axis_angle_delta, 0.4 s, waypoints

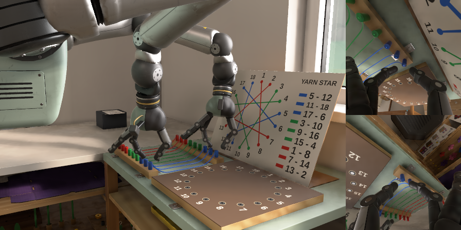R 349 69 64, 10 25 -96, -80 60 7, 23, tips 0 -21 145, 23 102 129, 0 20 147, -23 102 129. L 576 102 63, -20 -18 -96, 84 -54 -8, 24, tips 0 22 145, 23 -102 130, 0 -20 146, -23 -102 130. Base. Camera 98 -721 313, 37 91 -17, 93 -37 0

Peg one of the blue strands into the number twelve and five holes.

right position: 0.1 0.0 -1.9; gripper: 2.3; thumb: 0.0 -0.1 0.1; index: 0.0 0.0 0.0; middle: 0.0 0.0 0.0; ring: 0.0 0.0 0.0
left position: 0.1 0.0 -1.8; gripper: 2.4; thumb: 0.0 0.0 0.0; index: 0.0 -0.1 -0.1; middle: 0.0 0.0 0.0; ring: 0.0 -0.1 -0.1
base: 0.0 0.0 0.0
